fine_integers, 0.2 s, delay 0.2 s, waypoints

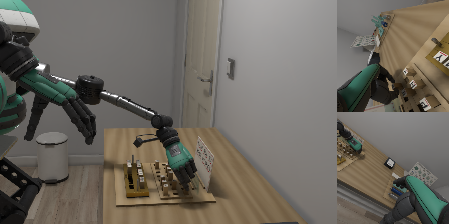R 338 -480 339, 0 0 -100, 100 0 0, 96, tips 15 -12 123, 21 106 124, 4 106 125, -13 107 122, -28 104 102. L 663 -120 48, 42 3 -91, -6 100 0, 8, tips 15 -30 124, 15 -64 126, 6 -43 74, -10 -41 66, -21 -39 59. Base. Camera 470 -1180 579, 11 96 -26, 99 -11 4
33819,-48000,33915,-22209,-22211,5,9600,1493,-1205,12306,2111,10566,12424,395,10633,12532,-1255,10669,12162,-2815,10436,10223,66275,-11964,4765,-806,27082,186,823,1497,-3020,12430,1504,-6375,12573,632,-4309,7401,-957,-4063,6623,-2116,-3875,5925,0,0,0

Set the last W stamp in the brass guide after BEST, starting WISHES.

33831,-47998,33897,-22211,-22214,5,9600,1492,-1200,12307,2113,10562,12425,393,10631,12533,-1256,10666,12164,-2816,10434,10224,66264,-11994,4797,-927,27076,187,0,1504,-3585,12372,1565,-5786,12426,625,-4317,7419,-957,-4064,6530,-2095,-3876,5927,-23,-9,-2
